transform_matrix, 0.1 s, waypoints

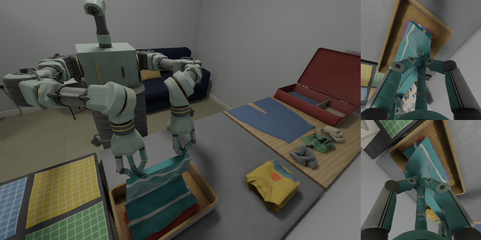R 659 -74 1057, 24 0 -97, -48 87 -12, 0, tips 0 -11 146, 3 3 147, -6 4 146. L 659 105 1062, 24 0 -97, 48 87 11, 0, tips 0 9 145, 5 -3 146, -9 -3 146. Base. Camera 959 -123 1492, -65 45 -61, 52 85 8
right matrix: -0.842 -0.483 0.239 0.659 -0.497 0.868 0.002 -0.074 -0.209 -0.117 -0.971 1.057; gripper: 0.000; thumb: 0.000 -0.011 0.146; index: 0.003 0.003 0.147; middle: -0.006 0.004 0.146
left matrix: -0.844 0.483 0.236 0.659 0.496 0.868 -0.003 0.105 -0.206 0.115 -0.972 1.062; gripper: 0.000; thumb: 0.000 0.009 0.145; index: 0.005 -0.003 0.146; middle: -0.009 -0.003 0.146
base: 0.000 0.000 0.000

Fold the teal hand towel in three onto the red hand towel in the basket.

right matrix: -0.841 -0.482 0.246 0.672 -0.496 0.868 0.003 -0.074 -0.215 -0.120 -0.969 1.046; gripper: 0.041; thumb: 0.000 0.019 0.126; index: -0.031 -0.018 0.110; middle: 0.028 -0.016 0.113
left matrix: -0.841 0.484 0.243 0.668 0.497 0.867 -0.006 0.108 -0.214 0.115 -0.970 1.052; gripper: 0.039; thumb: 0.000 -0.018 0.126; index: -0.028 0.016 0.113; middle: 0.027 0.016 0.114
